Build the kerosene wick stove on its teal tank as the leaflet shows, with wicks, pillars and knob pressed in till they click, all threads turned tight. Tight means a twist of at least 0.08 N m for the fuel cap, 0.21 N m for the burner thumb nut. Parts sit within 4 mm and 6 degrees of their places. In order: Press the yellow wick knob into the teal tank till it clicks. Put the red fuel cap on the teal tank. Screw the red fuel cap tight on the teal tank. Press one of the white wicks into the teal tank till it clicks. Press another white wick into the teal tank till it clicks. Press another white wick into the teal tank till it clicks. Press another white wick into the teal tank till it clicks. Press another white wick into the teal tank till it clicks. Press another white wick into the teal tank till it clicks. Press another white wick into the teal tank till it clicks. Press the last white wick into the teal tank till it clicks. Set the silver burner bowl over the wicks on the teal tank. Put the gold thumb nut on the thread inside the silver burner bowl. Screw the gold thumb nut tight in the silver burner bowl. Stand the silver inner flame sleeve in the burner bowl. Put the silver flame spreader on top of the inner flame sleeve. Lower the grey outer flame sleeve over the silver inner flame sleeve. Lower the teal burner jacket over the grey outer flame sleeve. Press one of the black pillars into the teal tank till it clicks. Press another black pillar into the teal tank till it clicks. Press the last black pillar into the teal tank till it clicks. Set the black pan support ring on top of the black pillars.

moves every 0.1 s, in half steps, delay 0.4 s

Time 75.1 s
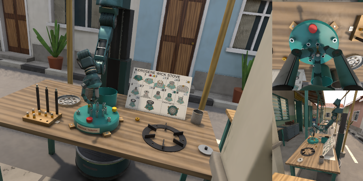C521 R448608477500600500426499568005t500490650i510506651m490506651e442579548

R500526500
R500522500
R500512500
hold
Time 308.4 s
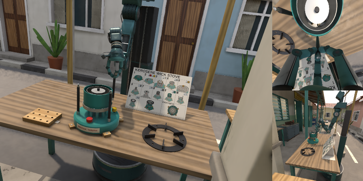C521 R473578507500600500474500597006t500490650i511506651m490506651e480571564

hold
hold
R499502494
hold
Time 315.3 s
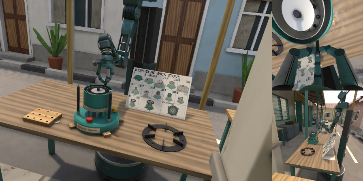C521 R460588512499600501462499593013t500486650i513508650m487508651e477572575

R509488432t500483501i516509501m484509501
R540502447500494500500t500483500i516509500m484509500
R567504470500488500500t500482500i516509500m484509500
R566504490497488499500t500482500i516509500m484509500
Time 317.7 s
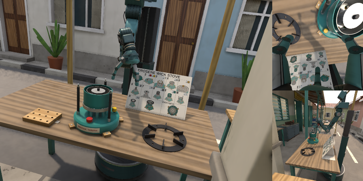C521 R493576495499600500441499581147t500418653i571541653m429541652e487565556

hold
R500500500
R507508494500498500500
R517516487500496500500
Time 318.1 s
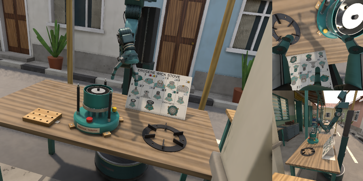C521 R493576495499600500441500581147t500418653i571541653m429541652e487565556

R535532477500494500500
R553546466500492500500
R568562460500492500500
R578570457498492500500
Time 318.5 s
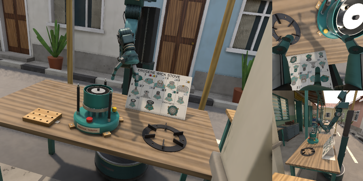C521 R494577495499600500441499580147t500418653i571541653m429541652e487565556

R583574460498494499500
R586574466498494499500
R588572471
R591574477500496498500
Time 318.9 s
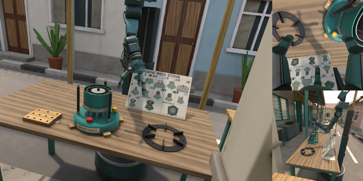C521 R505587488499600501437499577147t500418653i571541653m429541652e491566556

R591574483500494498500
R594574486498494499500
R593574493498494499500
R593572499498494499500
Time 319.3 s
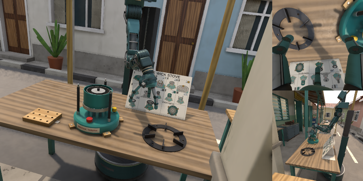C521 R523602481499600501434499575147t500418653i571541653m429541652e497565556

R585564503498492499500
R576556505498492499500
R553540507500494498500
R534524506500496498500
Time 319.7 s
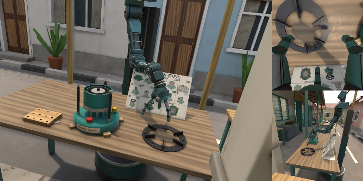C521 R541618479499600501431499572147t500418653i571541653m429541652e505563553

R515510502
hold
hold
hold
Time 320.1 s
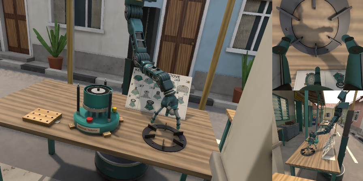C521 R555628480499600501427499569147t500418653i571541653m429541652e512559550

hold
R500514500
R500528500
R500544500
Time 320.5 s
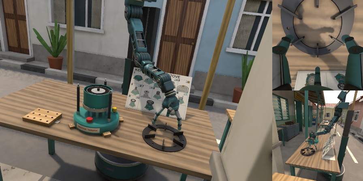C521 R556629480500600500427500568147t500418653i571541653m429541652e513558550

R500552500t500503500i498499500m503498501
R500548502t500505500i496498500m505497501
R500536502m505497500
R500520500t500503500i497498500
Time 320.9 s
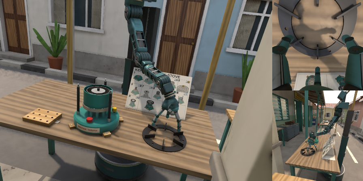C521 R556633480500600500427500568147t500418653i571541653m429541652e514558549

Rt500502500i497498500m503498500
Rt500502500i497498500m504498500
Rt500502500i497498500m504498500
Rt500503500i497498500m504498500
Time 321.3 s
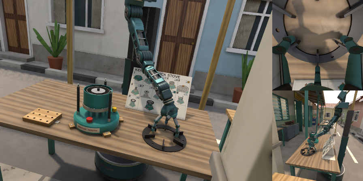C521 R556641481500600500427499568137t500423653i567539653m434538653e516554545

Rt500503500i497498500m504498500
Rt500503500i497498500m504498500
Rt500503500i501500500m504498500
Rt500503500m504498500
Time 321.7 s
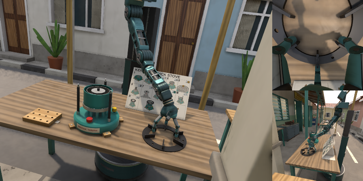C521 R556642481500600500427500568130t500425653i564537653m438536653e516553544

Rt500498500m504498500
Rm504497500
Rt500506500i494496501m507496501
Rt500518501i480489502m519489501
Rt500527500i468482500m531482497
Rt500527500i467481499m534480496
Rm535480496
hold
Ri469483498m533481496
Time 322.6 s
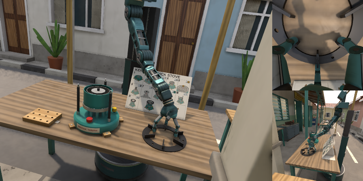C521 R556642481500600500427500568119t500430653i561535653m444532653e516553544

Ri469483498
Ri469483499
R500494500t500524500i469484499
R500482500500498500500i469484499
R501458498i469485499
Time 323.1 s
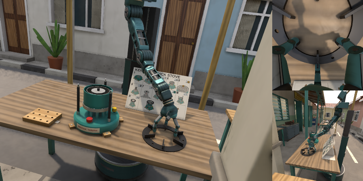C521 R556642481500600500427500568117t500432653i559534654m444532652e516553544

R501430498498498499500i469485499
R500402498498498499500i469486499
R494386501498496500500i469487499m535480497
R490378501i469487498
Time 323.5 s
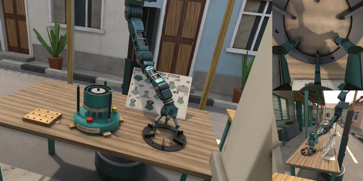C521 R556640481500600501426499567116t500434653i558533654m443533652e515555545

R480378503i469488498
R468382504i469488498
R454386506t499522499i469489498
R440394509500502500500t499522499i469489498
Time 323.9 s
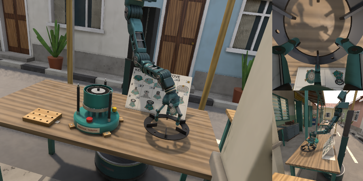C521 R555621481500600500425500566116t500434653i557533654m442533652e512559551

R427402512500506500500t499522499i468490498
R415416513500510500500t499522499i468490498
R405428514498512500500t499521499i468491498
R395442516499514502500t499521500i469491499
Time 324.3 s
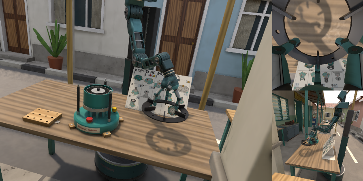C521 R548598482500600500425500566115t500435653i557533654m442533652e510560551

R389456520499516502500t499521500i469492499
R385466519500518500500t499521500i469492499
R383474519500520500500t499521500i469492499
R381480520500522502500t499520500i469493499
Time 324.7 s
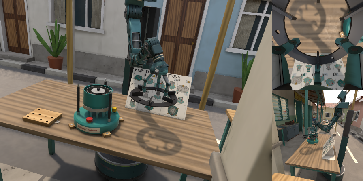C521 R531582485501600500430501571115t500435653i557533654m442534652e504561550

R384484521499524502500t499520500i469493499
R383482519499526502500t499520500i469494499
R383482519499526502500t499520500i469494498
R386482521500526502500t499520500i469494498
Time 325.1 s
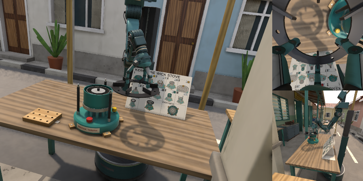C521 R507576489501600500440500580115t500435653i557533654m442534652e494563551

R388482520499528502500t499520500i469495498
R403496516499524502500t498519500i469495499
R427516512499518502500t498519500i469496499
R457532509500510502500t498519500i469496498
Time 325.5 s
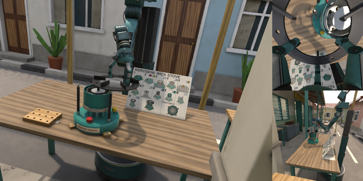C521 R483573493501600500455500589115t500435653i557533654m442534652e484564553

R483532504t498519500i470496498
R498522500t498519500i470497498
Rt498519500i470497499
Rt498518500i470497499
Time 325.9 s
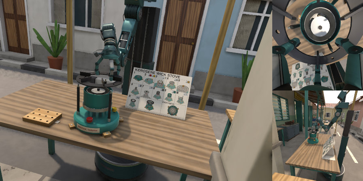C521 R465574496501600500469500595115t500435653i557533654m442534652e476564555

R500496500496500501500t498518500i470498499
Rt498518500i470498499
Rt498518500i470498499m536480496
R500498502t498518500i470498499m536480496
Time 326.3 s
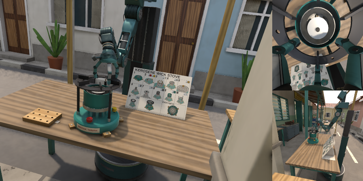C521 R464579497500600501470499595115t500435653i557533653m442534652e476566558

Rt498518500i470498499m536480496
Rt498518500i470498499m536480496
Rt498518500i470498499m536480496
Rt498518500i470498499m536480496
R500498502499500502500t498518500i470498499m536480496
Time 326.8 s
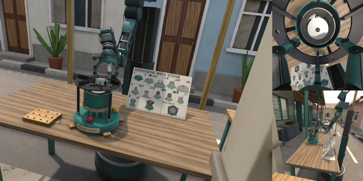C521 R464579497500600500470500595115t500435653i557533653m442534652e476566559

R500500502499500504500t498518500i470498499m536480496
R503504503t498518500i470498499m536480496
R500506502t498518500i470498499m536480496
R500508502t498518500i470498499m536480496
R500508500t498518500i470498499m536480496
R500508502t498518500i470498499m537480496
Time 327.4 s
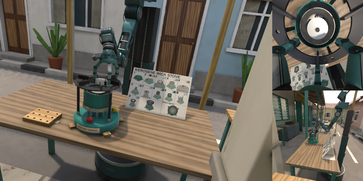C521 R464579497499600500470500595115t500435653i557533653m442534652e476566559

R500506500t498518500i470498499m537480496
R500506500t498518500i470498499m537480496
R500506500t498518500i470498499m537480496
R500506502t498518500i470498499m537480496
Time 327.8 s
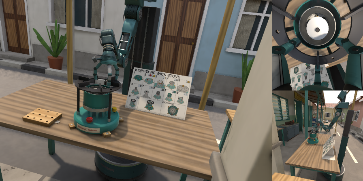C521 R464581497499600500470500595115t500435653i557533653m442534652e477567560

R500506502t498518500i470498499m537480496
R500508502t498518500i470498499m537480496
R500508500t498518500i470498499m537480496
R500506500t498518500i470498499m537480496
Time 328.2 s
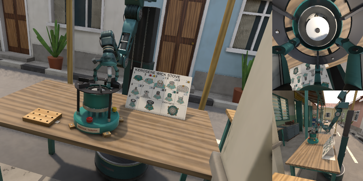C521 R464583497499600500470500595115t500435653i557533653m442534652e477567562

Rt498518500i470498499m537480496
Rt498518500i470498499m537480496
Rt498518500i470498499m537480496
Rt498518500i470498499m537480496
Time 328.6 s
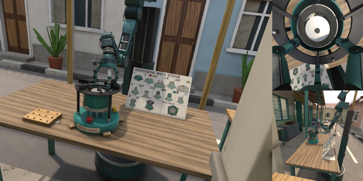C521 R464585497499600500470500595115t500435653i557533653m442534652e478568563

R500500500500500500500t499509501i486496501m519490501
R500498500t500499500i500500501m500500501
Ri501500500m499500500
Rt500499500i501501500m499500500
Rt500498500i501501500m499500500
Rt500497500i502501500m499501500
Rt500491500i508504500m494504500
Rt500488499i511506499m491505500
Rt500491499i508504499m493504500
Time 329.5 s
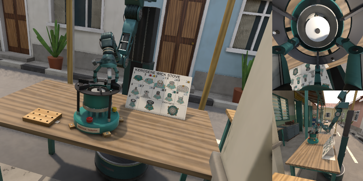C521 R464585497499600500470500595121t500432653i559534653m439535652e478568563

hold
hold
hold
hold
hold
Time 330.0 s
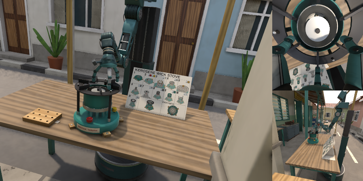C521 R464585497499600500470500595142t500420652i568540653m431540652e478568563

R500490500
R500476502
R500460500
R504450501
R522448498500496500500
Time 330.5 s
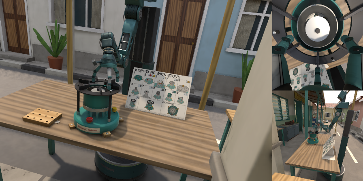C521 R464585497499600500470500595144t500419652i569540653m430540652e478568563

R545454497502490500500
R575470493502482500500
R597484492500478500500
R608494493500476500500
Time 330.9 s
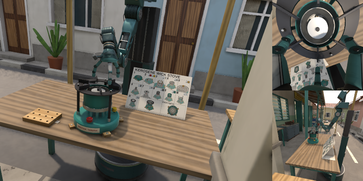C521 R465577497499600500470500595144t500419652i569540653m430540652e477566559

R608494495501476498500
R596494494501478498500
R581496494500480498500
R557496496500486498500
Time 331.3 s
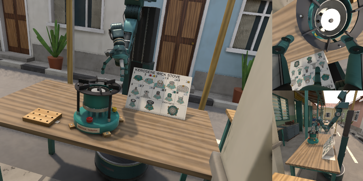C521 R481571496498600500458500591144t500419652i569540653m430540652e481564554

R535498499500490498500
R516498500
hold
hold
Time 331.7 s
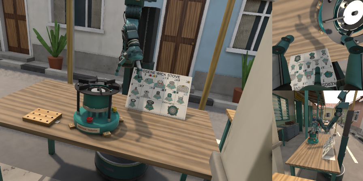C521 R500570495499600500445500583144t500419652i569540653m430540652e489563552

hold
hold
hold
hold
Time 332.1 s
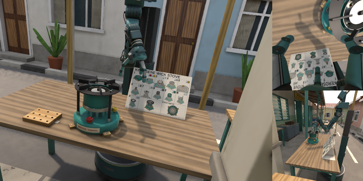C521 R503570495500600500442500582144t500419652i569540653m430540652e491563551

hold
hold
hold
hold
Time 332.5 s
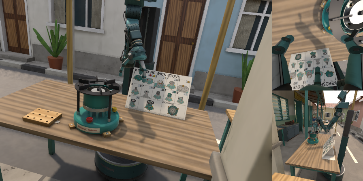C521 R503570495500600500442500582144t500419652i569540653m430540652e491563551

hold
hold
hold
hold
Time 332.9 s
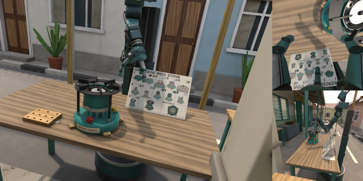C521 R503570495500600500442500582144t500419652i569540653m430540652e491563551

done
